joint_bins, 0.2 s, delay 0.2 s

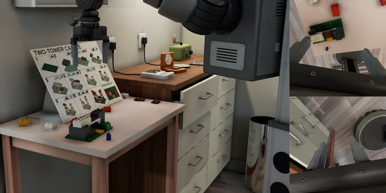R joints 124 67 -126 126 -79 8 61, 387 -438 182, 1 1 -100, -100 10 0, 48. L joints 122 39 -123 105 -73 20 152, 513 319 240, 0 0 -100, 0 -100 0, 110. Torso joints 717. Base. Camera -616 1043 441, 74 -63 -24, -65 -76 1

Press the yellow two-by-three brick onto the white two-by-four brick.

128 128 128 128 128 128 128 112 128 128 128 128 128 128 127 255 128 159 130 150
